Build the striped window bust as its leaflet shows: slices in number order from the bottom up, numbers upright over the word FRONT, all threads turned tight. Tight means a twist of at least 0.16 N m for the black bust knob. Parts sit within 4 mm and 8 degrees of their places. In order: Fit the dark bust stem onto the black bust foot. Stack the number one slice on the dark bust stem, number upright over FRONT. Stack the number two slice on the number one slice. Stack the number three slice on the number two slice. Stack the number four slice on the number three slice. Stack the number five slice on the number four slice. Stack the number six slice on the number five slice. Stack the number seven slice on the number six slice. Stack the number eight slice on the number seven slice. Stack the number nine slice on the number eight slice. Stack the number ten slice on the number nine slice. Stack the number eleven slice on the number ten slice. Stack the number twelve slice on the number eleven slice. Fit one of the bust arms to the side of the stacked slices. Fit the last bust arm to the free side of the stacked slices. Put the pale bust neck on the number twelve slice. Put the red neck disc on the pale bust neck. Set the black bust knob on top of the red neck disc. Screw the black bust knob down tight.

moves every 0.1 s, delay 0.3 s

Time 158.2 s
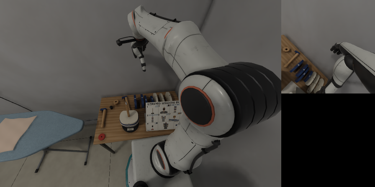C550 R501594395522597496475510596136t522465663i530669663m506670664r483671658l460667631e532531269

R501521499e500521500
R501524499e500521500
R501525500e500520500
R501522499e500520500
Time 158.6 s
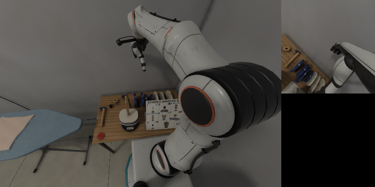C550 R501594395522597496475510596136t522465663i530669663m506670664r483671658l460667631e532531269

R501518499e500520500
R500519499e500520500
R500519499e500520500
R501519499e500520500
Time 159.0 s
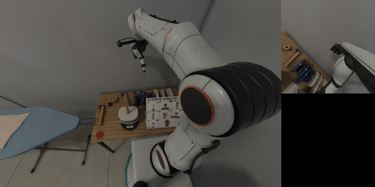C550 R501595395522597496475510596136t522465663i530669663m506670664r483671658l460667631e532531269

R501519499e500520500
R501519499e500520500
R501518499e500520500
R501519500e500520500
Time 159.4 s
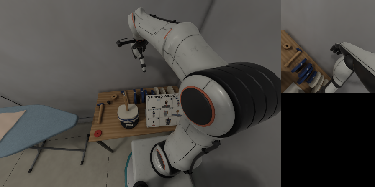C550 R500595395522597496475510596136t522465663i530669663m506670664r483671658l460667631e532531269

R501520500e500520501
R501519499e500520500
R501518499e500520500
R501518499e500520500
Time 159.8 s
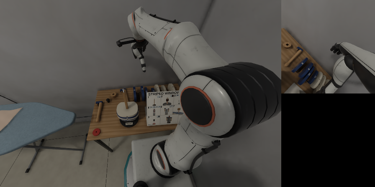C550 R501595395522597496475510596136t522465663i530669663m506670664r483671658l460667631e532531269

R501519499e500520500
R501519499e500520500
R500520499e500520500
R500520499e500520500
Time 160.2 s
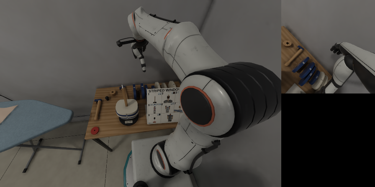C550 R501595395522597496475510596136t522465663i530669663m506670664r483671658l460667631e532531269

R501520499e500521500
R501520500e500521500
R501519500e500521500
R501521499e500521500
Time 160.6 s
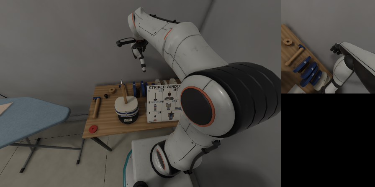C550 R500595395522597496475510596136t522465663i530669663m506670664r483671658l460667631e532531269

R501519499e500520500
R500520499e500520500
R500518499e500520500
R501519499e500520500
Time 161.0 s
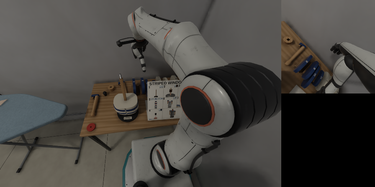C550 R501595395522597496475510596136t522465663i530669663m506670664r483671658l460667631e532531269

R501518500e500520500
R501521500e500521501
R501521499e500521500
R501520499e500521500
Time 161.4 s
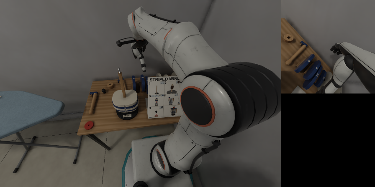C550 R500595395522597496475510596136t522465663i530669663m506670664r483671658l460667631e532531269

R501519499e500521500
R500520499e500521500
R500520499e500521500
R501519500e500521501
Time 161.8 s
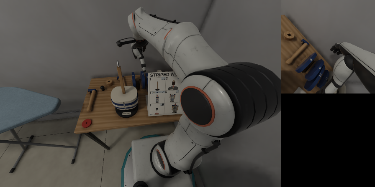C550 R501595395522597496475510596136t522465663i530669663m506670664r483671658l460667631e532531269

R501517500e500521501
R501514499e500521500
R501511499e500516500
R501507500e500509500
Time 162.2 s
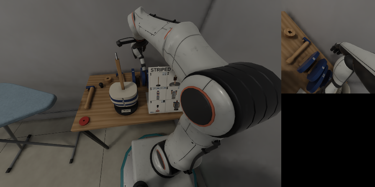C550 R501595395522597496475510596136t522465663i530669663m506670664r483671658l460667631e532531269

R500504500e500504501
R500502499
hold
hold
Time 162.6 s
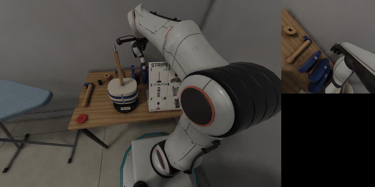C550 R501593395522597496475510596136t522465663i530669663m506670664r483671658l460667631e532531269

hold
R504509501t500502501i500497503m500496503r500496503l501497503
R506519502500501500500t500504502i500498501m500498501
R508531503499502500500t500502501i500498501m500498501r500499501
R508538503t500502501i500498501m500499500r500499501l500499501
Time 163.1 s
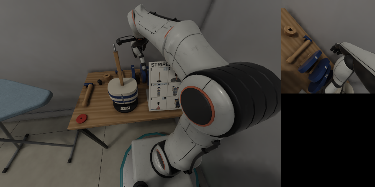C550 R500593395522597496475510596136t522465663i530669663m506670664r483671658l460667631e532531269

R506541502t500506503i500496502m500498501
R502536500t500511504i500494503m500496501
R501526499t500498499i500501500m500501500
R500516499t500499499i500501500m500500501
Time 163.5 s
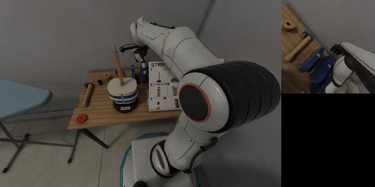C550 R503606397522597494477511597136t522468665i530666665m506667665r483668661l460664633e532531270

R501506500t500492497i500503499m500501501
hold
R501499499
hold
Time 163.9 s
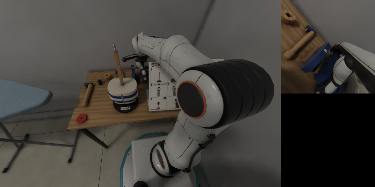C550 R504618397522597494477511597136t522471666i530664666m506666666r483667662l460663634e531531272

Rt500502502i500498502m500497502r500498502l500496503
R500499501t500509506i500492506m500491506r500492506l500491507
R500499503t500512507i500488508m500488508r500488508l500488509
R500500505t500510506i500487508m500488508r500487508l500490508
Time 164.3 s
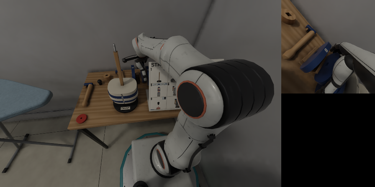C550 R504618397522597495477510597136t522467665i530665666m506666667r483667662l460663634e531531272

R500500505t500507504i500491505m500495503r500490505l500495503
R500500505t500493495i500494503m500500499r500495503l500495503
R500500504t500507501m500496500r499496501l500497502
R500500503t500521505i500492502m500492502
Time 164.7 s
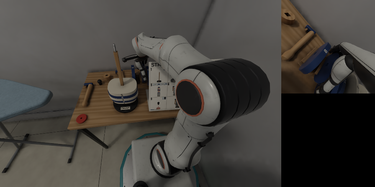C550 R504618398522597495477511597136t521477671i530654674m506655675r483655670l460651643e531531273

Rt501534508i499486503m500490503
Rt501527505m500488502r500499500
Rt501526505i500490503m500481503r500497500l500498501
Rt501521504i500495502r500496500
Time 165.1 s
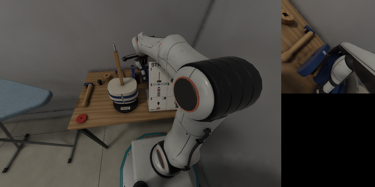C550 R504618400522597495477511597136t521481672i530646677m506653676r482648673l461645647e530531275

Rt501518504i500499501m501481503
Rt501517503i500502499m501482503
Rt501516503i500503499m501481503
Rt501515503m501480503
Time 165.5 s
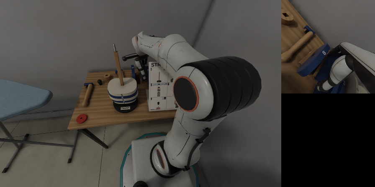C550 R504618400522597494477511597136t521487675i530633681m505657676r482645673l461643648e530532275

Rt501511503i500504500m502486503r500501500
Rt501508502i500509498m501487503r500508499l498507496
Ri501512496r499514496l496507496
Ri501507498r498514496l495504498
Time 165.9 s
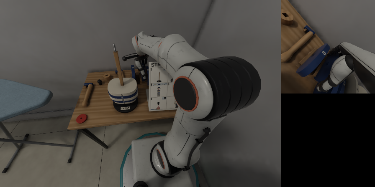C550 R504618400522597494477511597136t521486674i530635680m505656676r482644673l461643648e530532275

Ri501506498m501487502r498514495l496504497
Rt500508502i501506498r499514494l497504497
Ri500506498r499514494l498505497
Ri500506498r499510495l497508494
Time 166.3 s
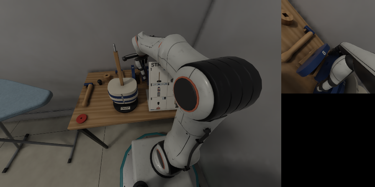C550 R504618400522597495477511597136t521486675i530644678m505657676r481657669l457650644e530531275

Ri500506497r499507497
Ri501506497r500506498
hold
hold
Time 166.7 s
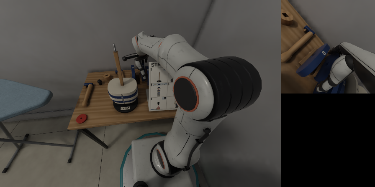C550 R504618400522597495477511597136t521484674i531650676m505656676r479674662l453656640e530531275

R500497499
R500492498
R500487499
R501485499
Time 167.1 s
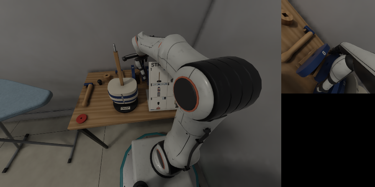C550 R504618400522597495477510597136t521484674i531650676m505656676r479680660l452660637e530531275

R501490500
R501495500
hold
hold
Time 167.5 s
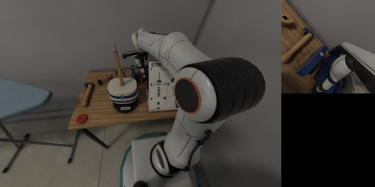C550 R504613400522597495477510597136t522484674i531650676m506656676r479680660l452660637e531531274

R500491499
R500482499
R500469499
R500458498501501500500
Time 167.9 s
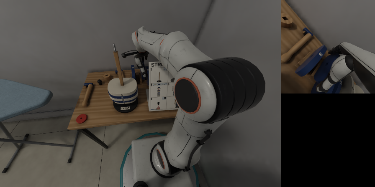C550 R504613400522597495477511597136t522484674i531650676m506656676r479680660l452660637e531531274

R496449493503505501500
R491446487506510503500
R487446481510515506500
R484449477513519509500
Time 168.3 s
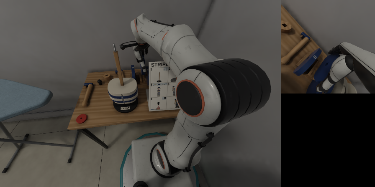C550 R503598400522597496478509597136t522484674i531650676m506656676r479680660l452660637e531531272

R484454477513520511500
R484457479512519512500
R485460481512518512500
R485461482513518513500
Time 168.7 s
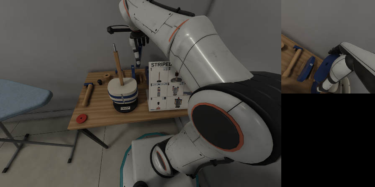C550 R496576392512599508503492600136t522484674i531650676m506656676r479680660l452660637e534530262

R485462482514517514500
R485462482515516514500
R486462481516515513500
R487464481516514512500
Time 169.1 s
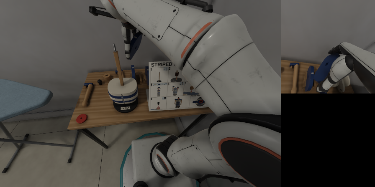C550 R489558386498596527534475591136t522484674i531650676m506656676r479680660l452660637e540531253

R487464479517513513500
R487465478518512513500
R488466475519511513500
R488469472519510513500
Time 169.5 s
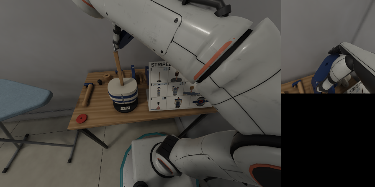C550 R483541379489584553559463571136t522484674i531650676m505656676r479680660l452660637e545532250

R490473469519509514500
R491478467518509515500
R492486463518508516500
R494497460517507518500
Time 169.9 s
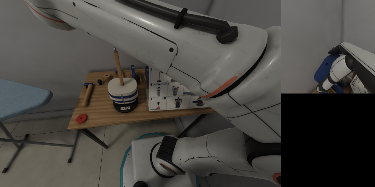C550 R477525368486562578578458547136t522484674i531650676m505656676r479680660l452660637e550532252

R498513458514508519500
R501526458510508520500
R501527468507506516500
R501520480504504510500
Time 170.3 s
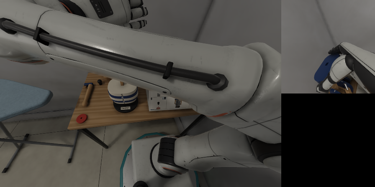C550 R474520352485534593592470526136t522484674i531650676m505656676r479680660l452660637e553532256

R501511490501502505500
R501505496
R501502499499501500500
hold
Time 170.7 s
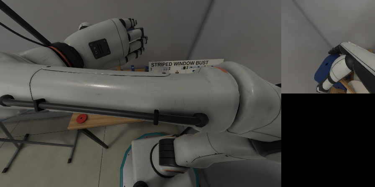C550 R475528339487520597598488516136t521484674i531650676m505656676r479680660l452660637e554532259

hold
hold
hold
hold
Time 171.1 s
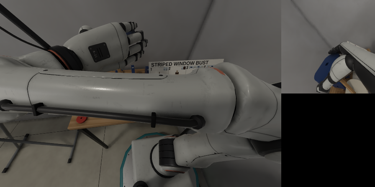C550 R475529339488521597598489515136t521484674i531650676m505656676r479680660l452660637e554532259

R501499501
hold
R501499501
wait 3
R499503500500499499500
R498507500
R499509499
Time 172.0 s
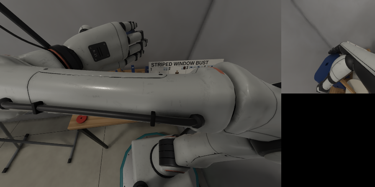C550 R475529339488521597598489515136t521484674i531650676m505656676r479680660l452660637e553532259

R500509499500500499500
R500508500
R500507500
R501505500
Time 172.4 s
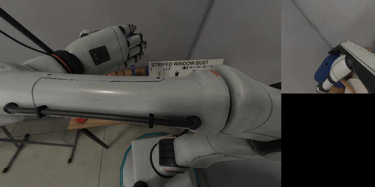C550 R474532339487521597598488516136t521484674i531650676m505656676r479680660l452660637e553532259

R501503500
hold
hold
hold
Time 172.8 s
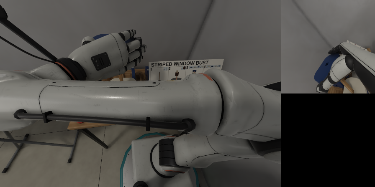C550 R474535339487521597598487516136t521484674i531650676m505656676r479680660l452660637e553532259

R502503500502500502500
R503508499504500504500
R504512498505500506500
R504513498505500507500
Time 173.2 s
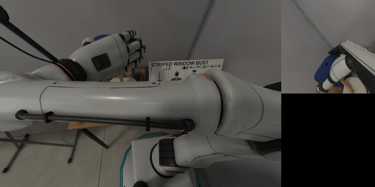C550 R474536339487521597598487516136t521484674i531650676m505656676r479680660l452660637e553532259

R502511499503500504500
R501507500501500501500
R498504502
R496502504
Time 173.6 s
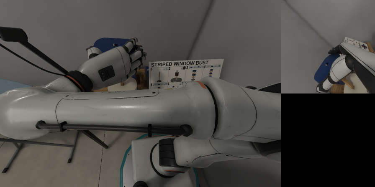C550 R475541338486512598599494515136t521484674i531650676m505656676r479680660l452660637e554532259

R498501503497500497500
R500501501495500495500
R501501501495500494500
R501501500495500494500
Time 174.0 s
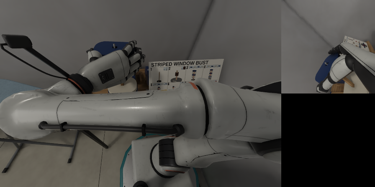C550 R474542339486512598599494515136t521485674i531650676m505657676r479680660l452660637e553532259

hold
hold
hold
R501508500
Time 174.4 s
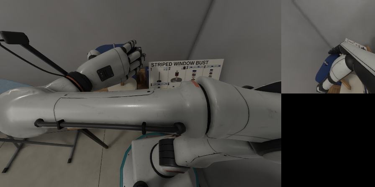C550 R474544339487521597598487516136t521485674i531650676m505656676r479680660l452660637e553532259

R501520500
R501533500501500501500
R501543500502499501500
R500548501501499501500
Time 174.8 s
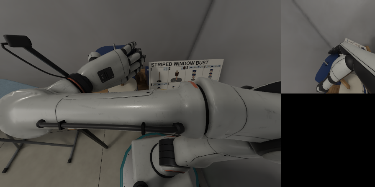C550 R474546339487521597598487516136t521485674i531650676m505656676r479680660l452660637e553532259

R500549500500500502500
R501549500500500502500
R501547500500499501500
R501538500
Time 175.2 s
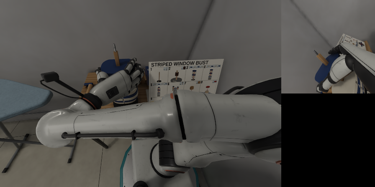C550 R474565339486517598598488516136t521485674i531650676m505657676r479680660l452660637e550532260

R501528500
R501517500
R500509501499500500500
hold
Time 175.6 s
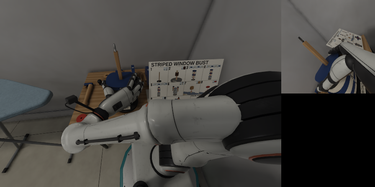C550 R474583339485514598598490516136t521485674i531650676m505657676r479680660l452660637e541530260

hold
hold
Rt500504501i500503499m500494501r500501499l499504497
Rt501500500i500501500m500500501r499500500l499500500
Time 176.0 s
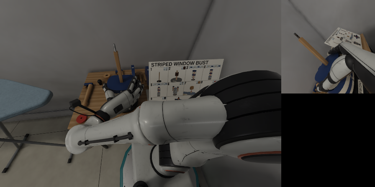C550 R474587339486515598598490516136t521485674i531650676m506657676r479680660l452660637e537530261

Rt500499500m500501500r500501499l501500500
Rt500498499i500501500m500501499r500502499l501500500
Rt500498498i500503499m500501498r501503498l500502498
Rt500497498i500503499m500502498r500503497l499503497
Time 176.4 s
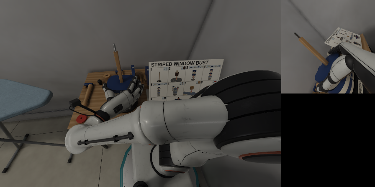C550 R474587339485515598598490516136t521484674i531652676m506658676r479681660l451661636e538530261

Rt500490494i499512493m500508493r501498498l501508492
Rt506480491i499517489m500509491r502499497l503513487
Rt501485493i499513491m500508492r502492500l505508492
Ri499506494m500503496r502491502l504503497
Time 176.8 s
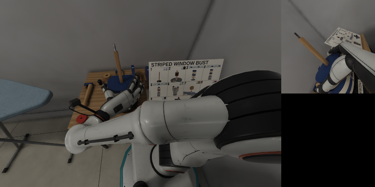C550 R474587339485516598598490516136t521481672i531654675m506660674r479684657l451664633e538530261

Rt496500498r501491503l503498502
Rt498500499i500500499r501495502l502497503
Rl502497504
Rl502497503
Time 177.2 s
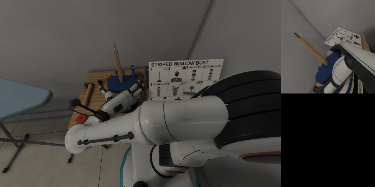C550 R474587339485516598598490516136t523464664i530668664m506669665r482674658l456674623e538530261

R502496497i500499500r500499500l502496504
R503489491l501497503
R504475488497499499500l500499501
R503460491493498496500
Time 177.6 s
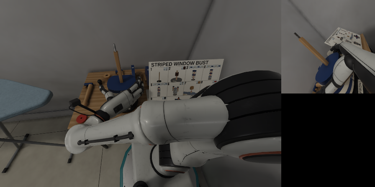C550 R474587339485516598598490516136t521464663i530669664m506669665r482670659l459668630e538530261

R500448499488496493500
R496439509483495490500
R495434517481493487500
R495434522481491486500
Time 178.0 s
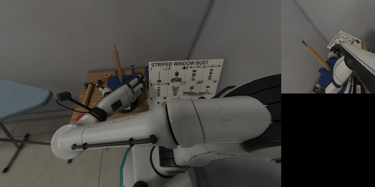C550 R474575334484524596597487520136t521465663i530668664m506669665r482669659l460665633e548531260

R494441527483489485500
R493450532485488485500
R493462538486488484500
R493474543486487484500
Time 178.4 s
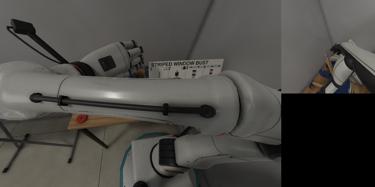C550 R471549341481555581590477536136t521465663i530668664m506669665r482669659l460665633e557533258

R496488547486487484500
R501499549487487485500
R508509551487486486500
R515517552487485486500
